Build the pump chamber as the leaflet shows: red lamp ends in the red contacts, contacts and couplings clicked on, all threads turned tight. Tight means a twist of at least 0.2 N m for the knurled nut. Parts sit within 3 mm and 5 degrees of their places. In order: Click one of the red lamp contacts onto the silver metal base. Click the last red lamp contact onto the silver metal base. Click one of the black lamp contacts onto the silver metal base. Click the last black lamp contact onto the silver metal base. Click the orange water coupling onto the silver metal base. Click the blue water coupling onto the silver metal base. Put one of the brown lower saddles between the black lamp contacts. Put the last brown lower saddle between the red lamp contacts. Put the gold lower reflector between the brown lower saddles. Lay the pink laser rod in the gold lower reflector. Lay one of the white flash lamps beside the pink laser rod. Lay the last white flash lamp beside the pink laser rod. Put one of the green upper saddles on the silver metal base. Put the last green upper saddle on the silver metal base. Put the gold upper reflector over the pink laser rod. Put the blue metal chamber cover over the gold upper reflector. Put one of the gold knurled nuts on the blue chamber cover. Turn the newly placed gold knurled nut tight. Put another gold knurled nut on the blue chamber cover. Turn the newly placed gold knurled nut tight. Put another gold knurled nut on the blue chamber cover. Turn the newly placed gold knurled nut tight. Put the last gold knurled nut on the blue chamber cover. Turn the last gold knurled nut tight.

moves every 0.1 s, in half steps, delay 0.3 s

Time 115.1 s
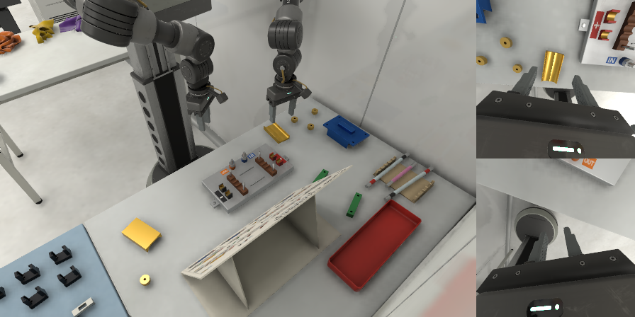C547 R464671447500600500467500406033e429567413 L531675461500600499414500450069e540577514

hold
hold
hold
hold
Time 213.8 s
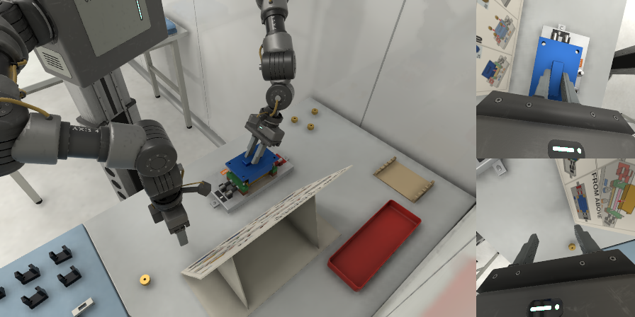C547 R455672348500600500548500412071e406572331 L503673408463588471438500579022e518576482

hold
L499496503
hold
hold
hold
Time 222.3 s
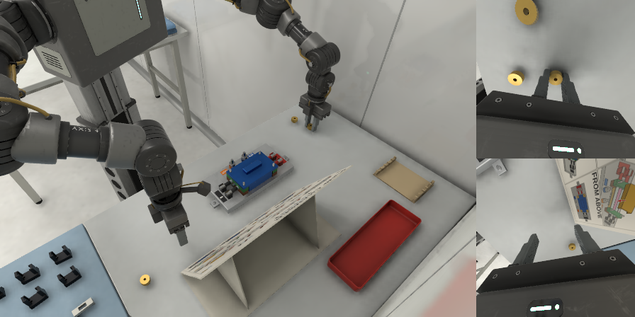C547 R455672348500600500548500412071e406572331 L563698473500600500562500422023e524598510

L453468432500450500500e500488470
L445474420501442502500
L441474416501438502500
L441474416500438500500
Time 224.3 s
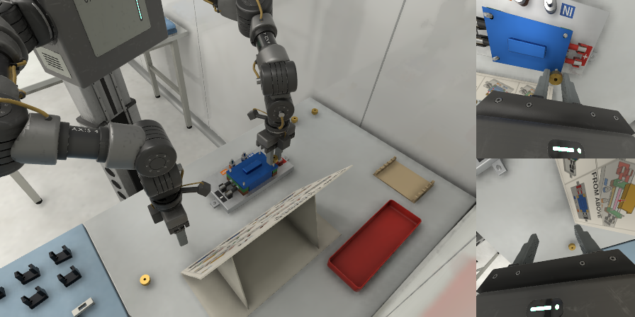C547 R455672348500600500548500412071e406572331 L522678412500600500579500562023e507587467

L500504500
L499510503
L499514503
L501514502
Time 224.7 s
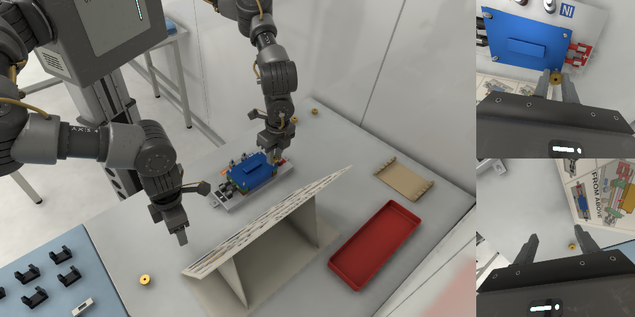C547 R455672348500600500548500412071e406572331 L522678412500600500578500562023e506587466

L500514500
L500512500500508500500
L498506501500544500500
L500500500500582500500
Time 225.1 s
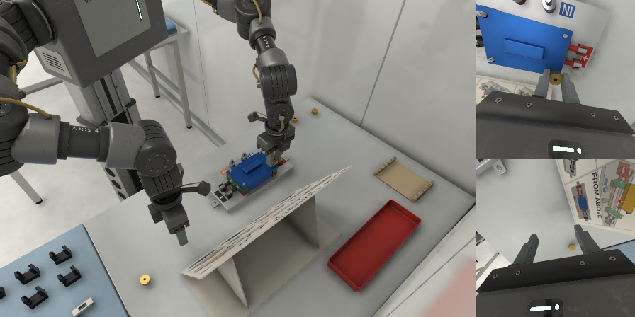C547 R455672348500600500548500412071e406572331 L522681413500600500578500562023e506589466

L500500500500602500500
L500500500500606500500e500472491
L498500501502604499500
L498500501502606499500
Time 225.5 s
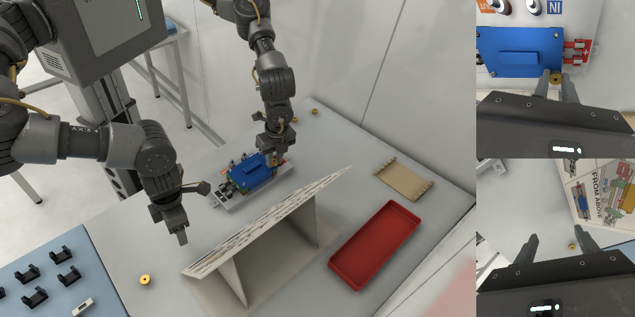C547 R455672348500600500548500412071e406572331 L522682413500600500597500526023e506587466

L498500501500606500500
L498500501500604500500e502498499
L498500501500606500500
L498500501500606500500e502500499
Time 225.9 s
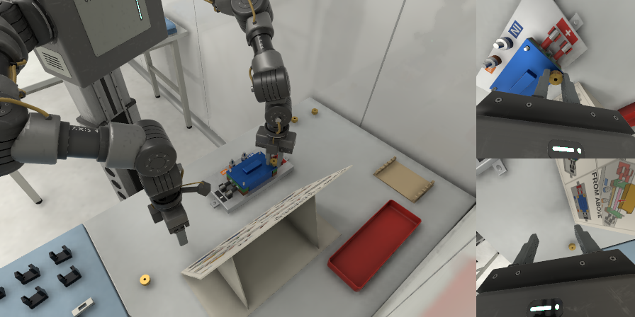C547 R455672348500600500548500412071e406572331 L522682413500600500586500450023e505582464

L498500501502606499500e498506501
L498500501502606499500
L498500501500604500500e502500499
L498500501501606502500e499504498
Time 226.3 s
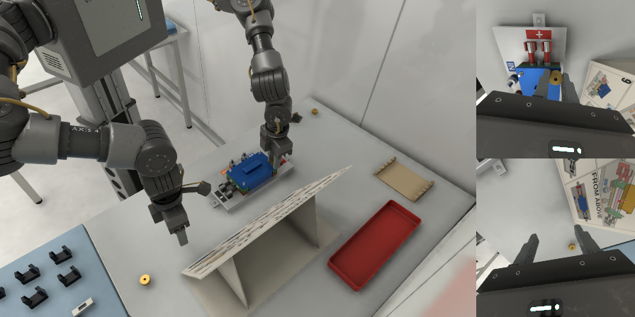C547 R455672348500600500548500412071e406572331 L522682412501600500525500403023e505582464

L498500501503604501500e497504499
Re500496500 L498500501502606499500e498504501
L498500501502604499500e497502499
L499500503502606499500e498498496
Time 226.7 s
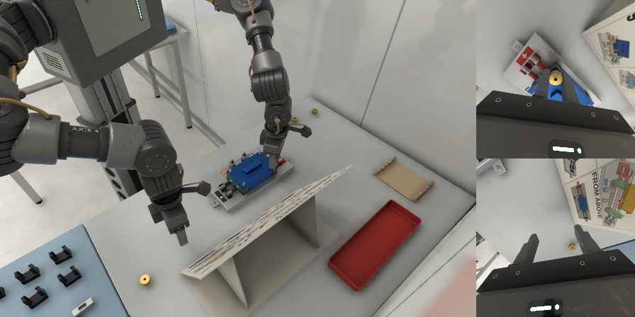C547 R455672348500600500548500412071e406572331 L522683412500600500449500414022e505582464

L499500503502606499500e499500498
L499500503502604499500e500502500
L499500503502606499500e499500498
L498500501502606499500e496500497
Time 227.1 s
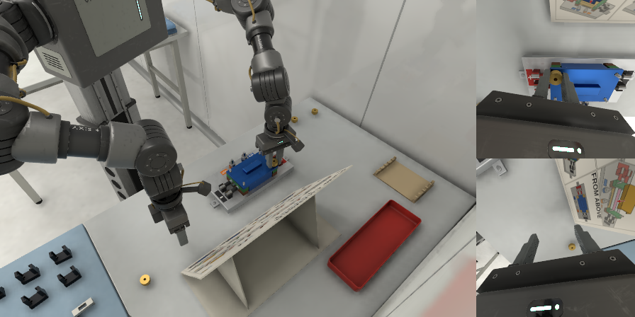C547 R455672348500600500548500412071e406572331 L522683412501600500403500474022e505582464

L498500501502604499500e496500497
L498500501502604499500
L498500501502608499500
L499500503502600499500
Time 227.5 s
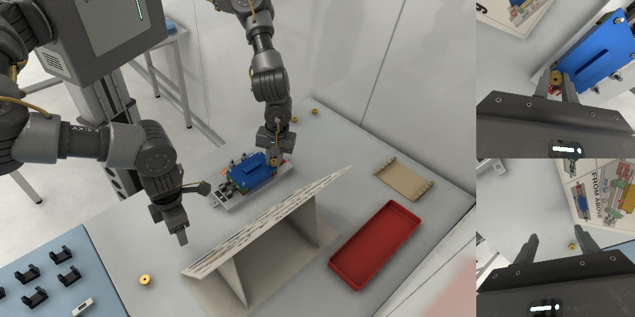C547 R455672348500600500548500412071e406572331 L522683412500600500413500550022e505582464

L499500503502560499500
L499498503502522499500
hold
hold
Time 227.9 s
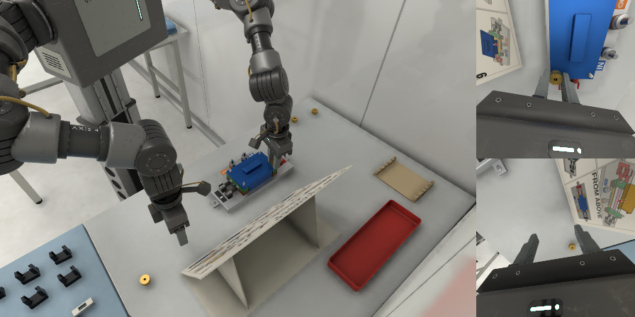C547 R455672348500600500548500412071e406572331 L522683412500600500469500595022e504578463

L499500503502504499513
L499500503502498499500
L498500501500454500500
L502500499500408500500
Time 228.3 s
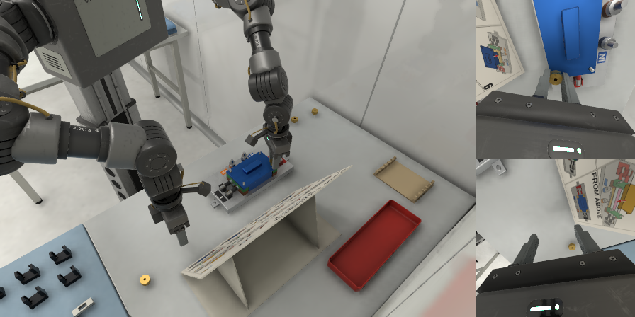C547 R455672348500600500548500412071e406572331 L522683412500600500473500596022e504578463

L503500501500386500500
L502500499500386500500
L500500500500390500500
L500500500500390500500
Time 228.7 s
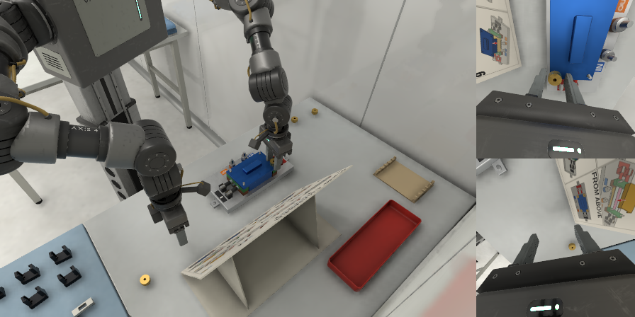C547 R455672348500600500548500412071e406572331 L522683413500600500436500577035e505582464

L500498500499390498500
L500500500500388500500
L501500502500388500500
L498500501502390499500
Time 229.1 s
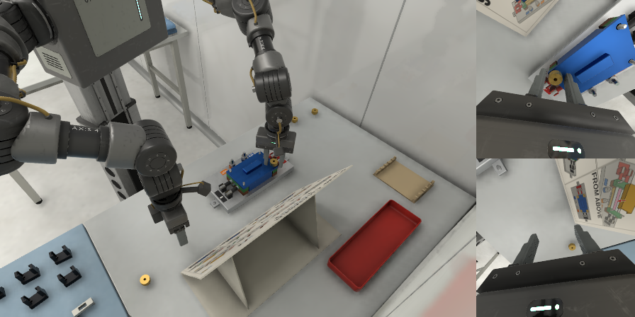C547 R455672348500600500548500412071e406572331 L522683412500600500400500504035e506587465

L500500500500390500500
L500500500500390500500e498504501
L501500502500390500500e501494502
L499498498499390498500e501496497
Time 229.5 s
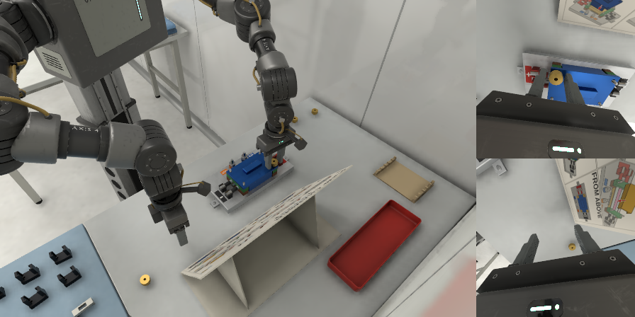C547 R455672348500600500548500412071e406572331 L522683412500600500430500429035e505592466

L498500501500388500500
L498500501500390500500e499502498
L501500502500390500500e501496497
L500498500500390500500e499496498
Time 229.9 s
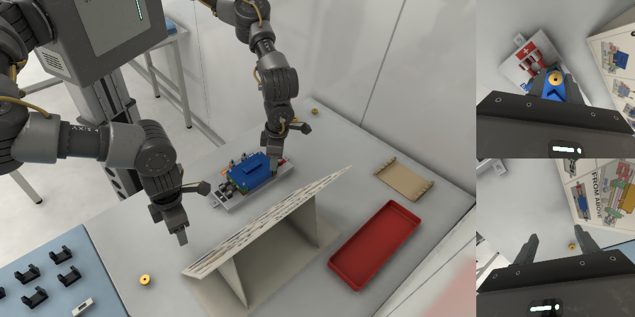C547 R455672348500600500548500412071e406572331 L522683412500600500505500400035e505592466

L498500501500390500500e499498498
L500500500500390500500e499498498
L500500500500388500500e499500498
L500500500500388500500e499500498
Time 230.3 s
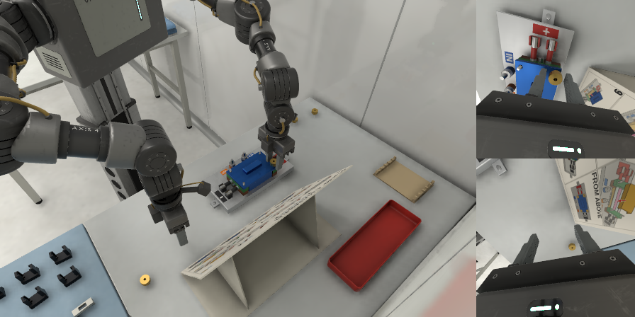C547 R455672348500600500548500412071e406571331 L522683413500600500576500435035e505591466

L500500500500390500500e498502501
L500498500499390498500e501502502
L499498503500388500500e502502504
L499500503500392500500e501498502
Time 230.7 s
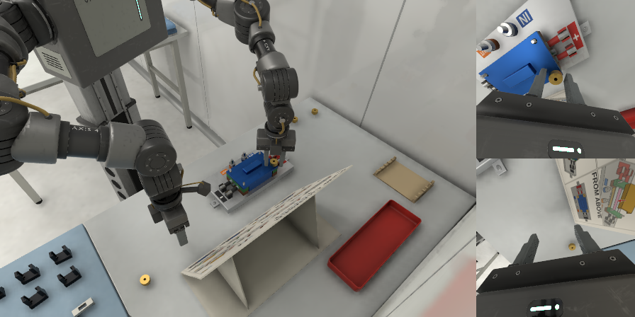C547 R455672348500600500548500412071e406571331 L522683412500600500599500512035e505591466

L500502500500420500500
L499500498500452500465
L500500500500478500500
hold
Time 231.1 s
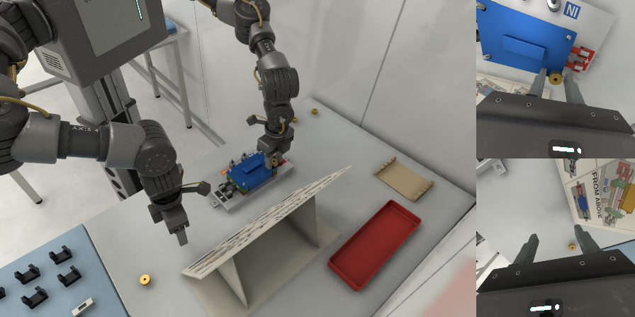C547 R455672348500600500548500412071e406572331 L522683413500600501561499579035e505592466

hold
hold
hold
L500498500500506500500
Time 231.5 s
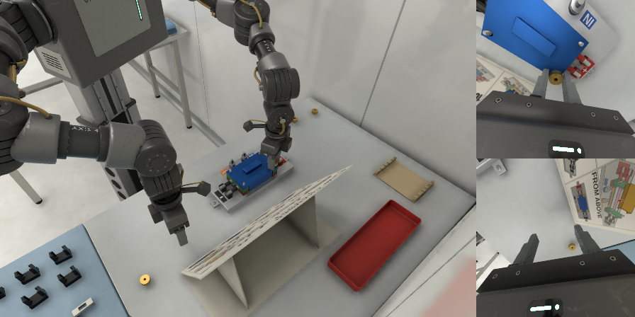C547 R455672348500600500548500412071e406571331 L522683413500600501549499587023e505592466

L500498500500546500500
L500498500500588500500
L500500500500608500500e504474498
L500500500500610500500
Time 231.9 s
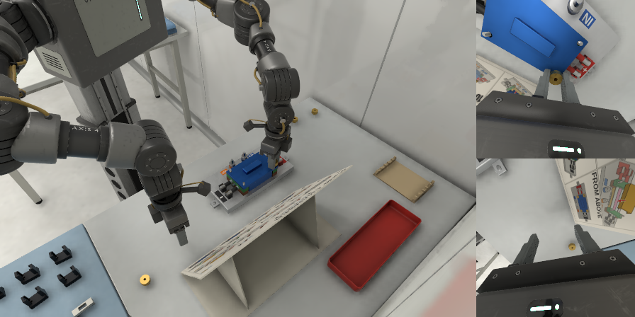C547 R455672348500600500548500412071e406572331 L522683413500600501561499580022e505592466

L500500500500610500500
L500498500500610500500
L498498501501614502500
L498498501501614502500
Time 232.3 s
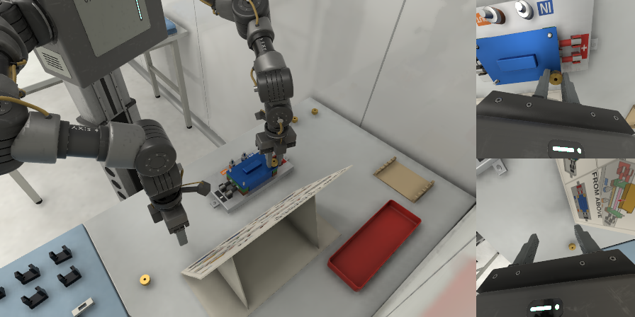C547 R455672348500600500548500412071e406572331 L522683412501600500599499511022e505587465

L498498501502612499500e497486495
L500498500502610499500
L500498500500610500500e500496496
L500498500500612500500e502506499
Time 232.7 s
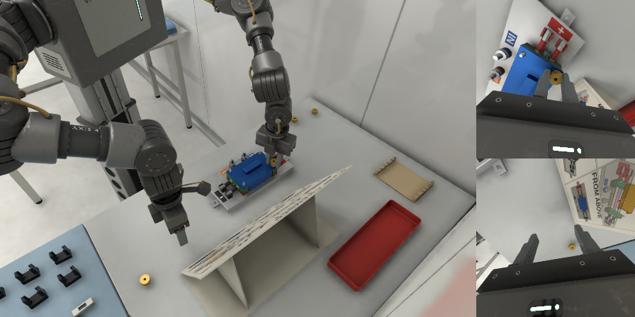C547 R455672348500600500548500412071e406572331 L522683412500600500574500433022e505583464

L500498500500610500500
L500498500502612499500e497500499
L500498500502614499500e498504496
L500498500501612502500e499502498
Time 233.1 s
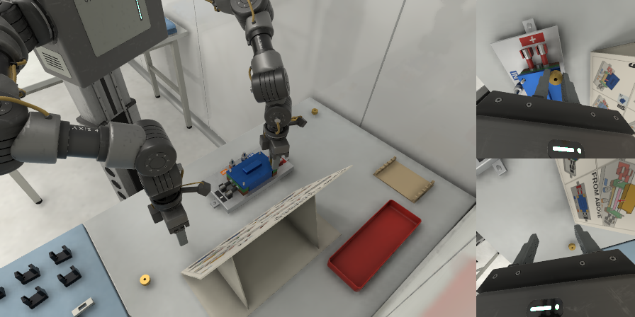C547 R455672348500600500548500412071e406572331 L522683412500600500502500400022e505582464

L500498500501612502500e498498496
L500498500502612499500e497498499
L500498500502610499500e497502499
L500498500502612499500e497502499
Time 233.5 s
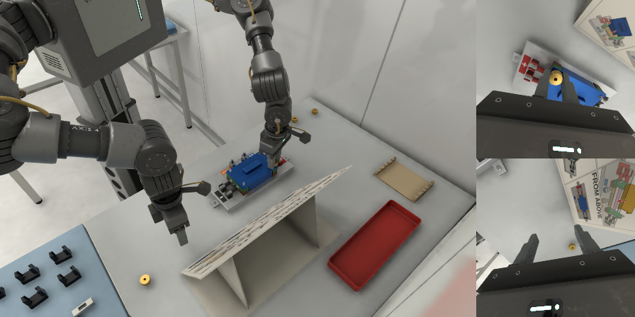C547 R455672348500600500548500412071e406572331 L522683412500600500427500432022e505582464

L500498500500612500500
L500498500502614499500e496494497
L500498500502614499500e498504501
L500498500500612500500
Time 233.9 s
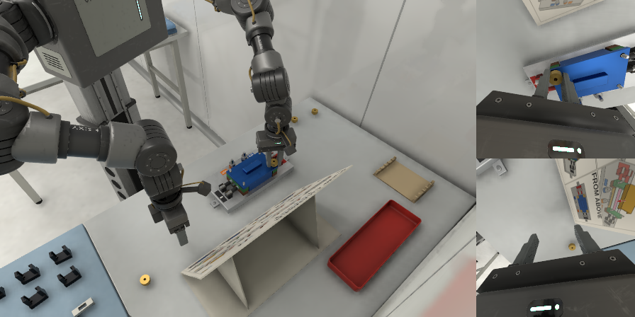C547 R455672348500600500548500412071e406571331 L522683413500600500400500507022e505582464

L498498501501610502500e497492495
L498498501501612502500e497492495
L498498501501612502500
L498498501503604501500
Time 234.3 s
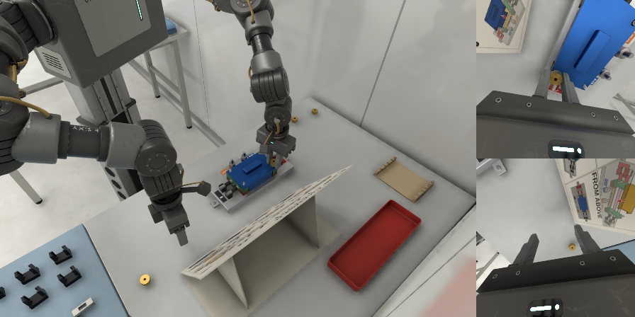C547 R455672348500600500548500412071e406572331 L522683412500600500438500579022e505581464

L498498501502564499500
L498498501502524499500
hold
hold
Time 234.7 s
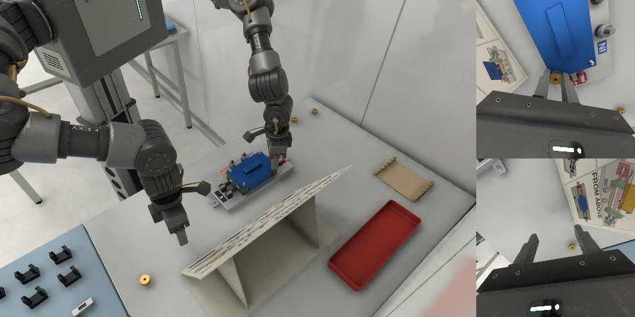C547 R455672348500600500548500412071e406572331 L522683412500600500503500600022e504578462

L498498501500504500513
L498498501500498500500
L498498501500454500500
L500500500500408500500
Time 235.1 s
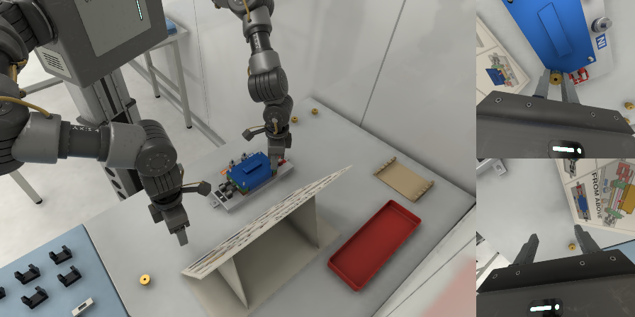C547 R455672348500600500548500412071e406572331 L522683412500600500506500600022e504578462

L501502502500390500500
L501500502500386500500
L501500502500388500500
L500500500500390500500
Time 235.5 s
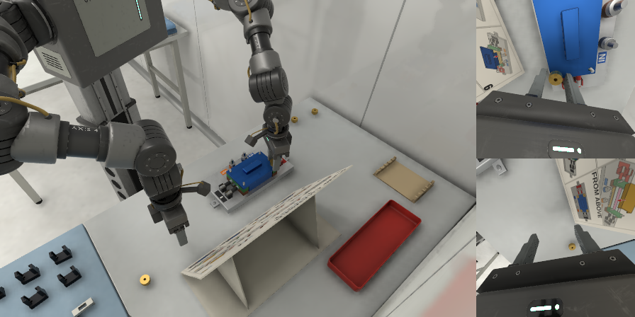C547 R455672348500600500548500412071e406571331 L522683412500600500454500589035e505581463

L500500500500388500500
L500500500500388500500
L500500500499388498500
L500500500499390498500
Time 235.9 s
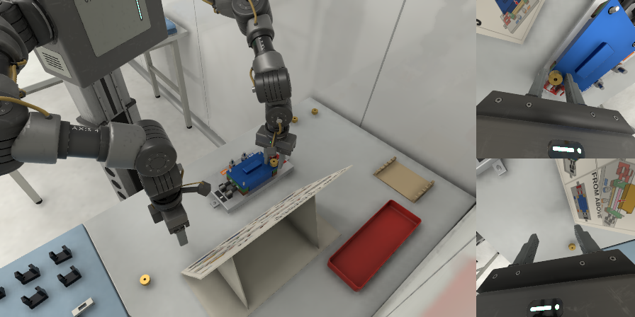C547 R455672348500600500548500412071e406572331 L522683413500600500403500526035e505587465

L500498500500390500500
L498500501500390500500e497508499
L500500500500390500500
L500500500500388500500e499500498
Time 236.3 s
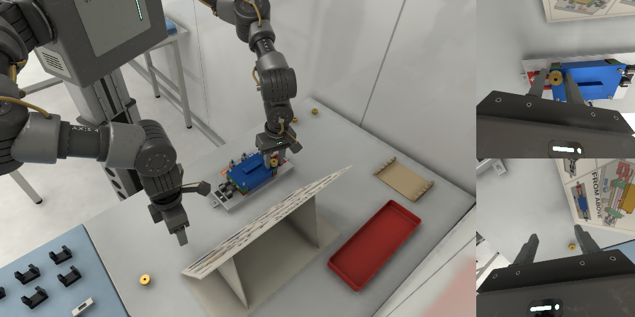C547 R455672348500600500548500412071e406572331 L522683413500600500416500446035e505591466

L498500501500390500500e500498500
L500498500499390498500e502496499
L500500500500388500500
L500500500500388500500e497502499
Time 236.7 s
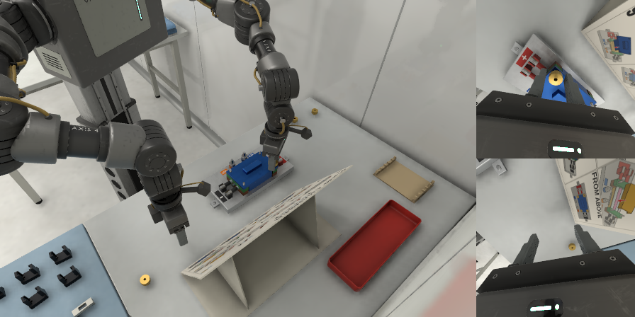C547 R455672348500600500548500412071e406572331 L522683412500600500482500402035e505592466

L498500501500390500500e501496497
L500498500500390500500e501494502
L501500502500390500500e500498500
L501500502500388500500e500500500
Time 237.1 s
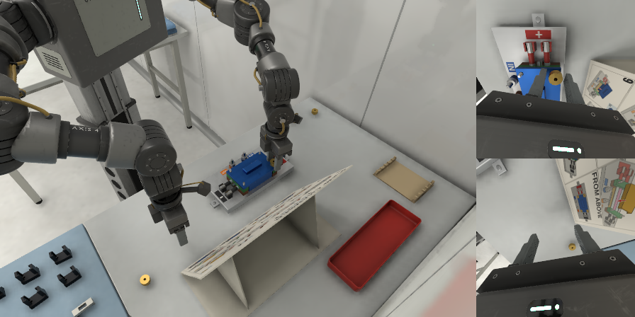C547 R455672348500600500548500412071e406572331 L522683412500600500560500420035e505592466

L500500500500388500500e498498501
L500500500500390500500
L500500500499388498500e501500502
L498500501500394500500
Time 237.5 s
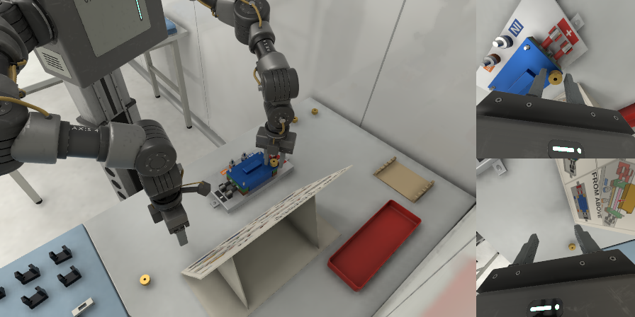C547 R455672348500600500548500412071e406572331 L522683413500600500600500490035e505591466

L500498500500420500500e498500501
L498500501500452500465e501496502
L500500500500478500500
L501500502500492500500
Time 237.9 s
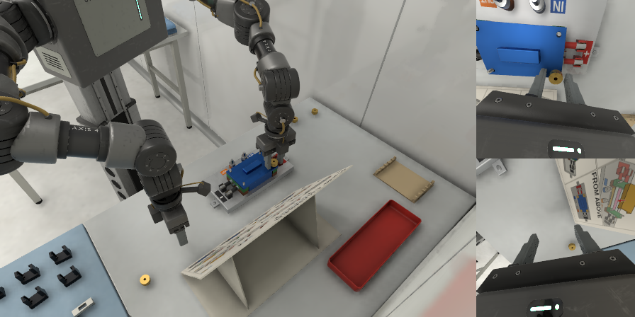C547 R455672348500600500548500412071e406572331 L522683413500600501580500559035e505592466

hold
hold
hold
L500500500500508500500
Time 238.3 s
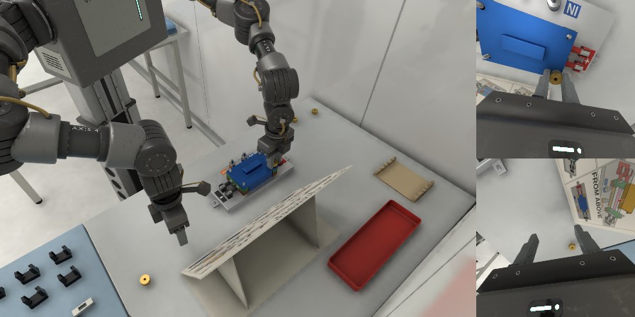C547 R455672348500600500548500412071e406572331 L522683412500600501574499567023e505592466

L500500500500544500500
L500500500500582500500
L500500500500602500500
L500500500500606500500e503472496
L500500500500606500500
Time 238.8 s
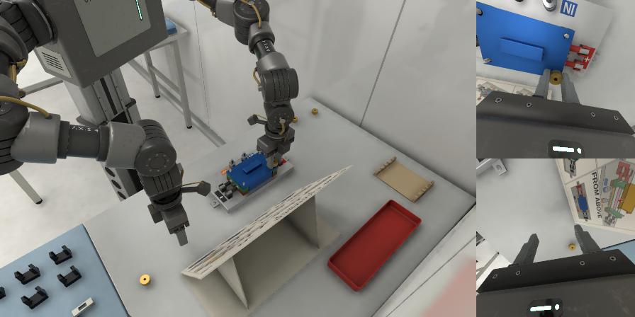C547 R455672348500600500548500412071e406572331 L522683412500600500587499550022e505590465

L501500502500604500500
L501500502500606500500
L501500502503606501500
L501500502502606499500e497490495
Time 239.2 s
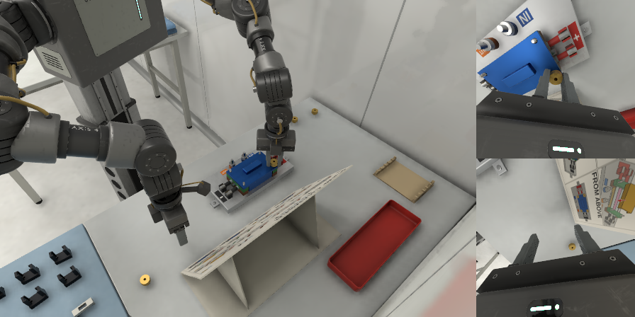C547 R455672348500600500548500412071e406571331 L522683412500600500596500474022e505585465

L501500502500604500500
L501500502500606500500e503500501
L501498502500606500500e502504499
L501498502500606500500e500502500
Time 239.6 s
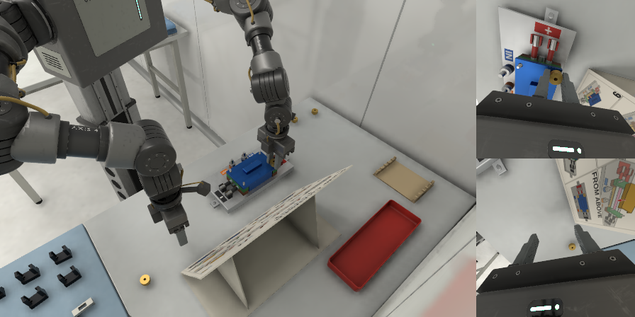C547 R455672348500600500548500412071e406572331 L522683412500600500550500413022e505582464

L500498500502606499500e497502495
L500498500502606499500
L500498500500606500500e502500499
L500498500502606499500e499506498
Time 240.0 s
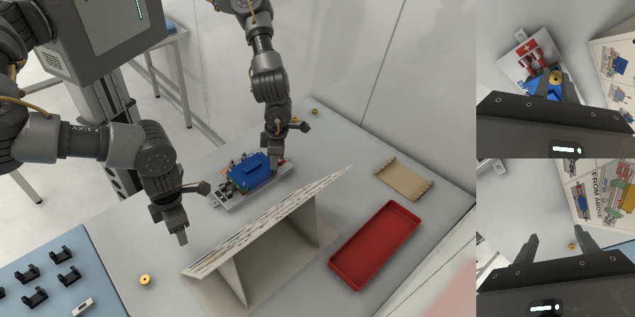C547 R455672348500600500548500412071e406571331 L522683413500600500474500404022e505583464

R500500500 L500498500502606499500
L500498500502606499500e496498497
L500498500502606499500e498502496
L500498500500606500500e502502499
